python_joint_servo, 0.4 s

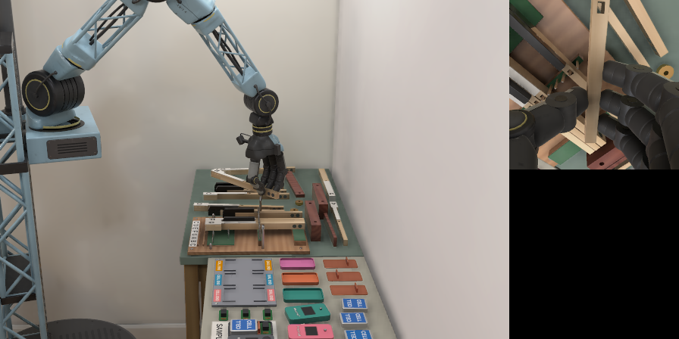R joints 45 43 30 111 -33 31 -22, 649 -214 126, 7 4 -100, 88 47 8, 6, tips 0 -16 175, 30 14 178, 0 13 178, -30 13 178. Torso joints 582. Camera 5 -2009 833, 30 90 -32, 95 -32 0
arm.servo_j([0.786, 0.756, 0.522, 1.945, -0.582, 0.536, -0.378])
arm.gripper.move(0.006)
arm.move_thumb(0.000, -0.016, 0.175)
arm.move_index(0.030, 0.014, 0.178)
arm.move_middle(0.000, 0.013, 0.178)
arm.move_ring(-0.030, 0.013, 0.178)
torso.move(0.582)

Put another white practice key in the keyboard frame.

arm.servo_j([1.007, 0.900, 0.674, 1.770, -0.678, 0.713, -0.983])
arm.gripper.move(0.000)
arm.move_thumb(0.000, 0.012, 0.160)
arm.move_index(0.030, -0.002, 0.171)
arm.move_middle(0.000, -0.001, 0.172)
arm.move_ring(-0.030, -0.003, 0.171)
